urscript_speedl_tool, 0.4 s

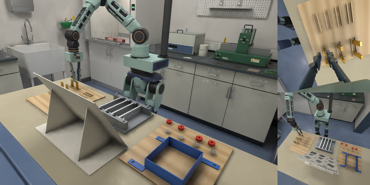R -408 431 1195, 0 100 0, -65 0 -76, 24. Base. Camera 521, 1 40 92, 100 -3 0

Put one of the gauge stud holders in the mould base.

speedl(in_tool([-0.002, 0.001, 0.037, 0.00, 0.00, -0.02]), a=5)
rq_move(212)
set_base([0.000, 0.000, 0.000])
